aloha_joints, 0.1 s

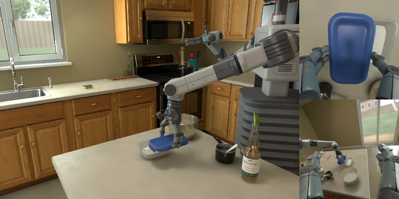R joints 33 52 -22 132 -97 37 -87, 422 -37 517, 50 86 -8, 85 -50 -17, 126, tips 0 -75 146, 12 74 147, -12 74 147. L joints 93 70 -118 78 -90 60 -39, 518 521 111, 13 9 -99, 67 -74 2, 92, tips 0 58 146, 12 -51 147, -12 -51 147. Torso joints 448. Camera 394 1434 553, 21 -94 -27, -98 -22 -2
[1.628, 1.224, -2.051, 1.359, -1.574, 1.042, -0.676, 0.73, 0.000, 0.058, 0.146, 0.012, -0.051, 0.147, -0.012, -0.051, 0.147, 0.578, 0.914, -0.385, 2.301, -1.693, 0.645, -1.511, 1.00, 0.000, -0.075, 0.146, 0.012, 0.074, 0.147, -0.012, 0.074, 0.147, 0.448]

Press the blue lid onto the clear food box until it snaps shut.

[1.626, 1.139, -2.078, 1.322, -1.547, 0.989, -0.630, 0.61, 0.000, 0.034, 0.146, 0.012, -0.033, 0.146, -0.012, -0.034, 0.147, 0.575, 0.914, -0.386, 2.300, -1.692, 0.643, -1.515, 1.00, 0.000, -0.075, 0.146, 0.012, 0.074, 0.147, -0.012, 0.074, 0.147, 0.449]
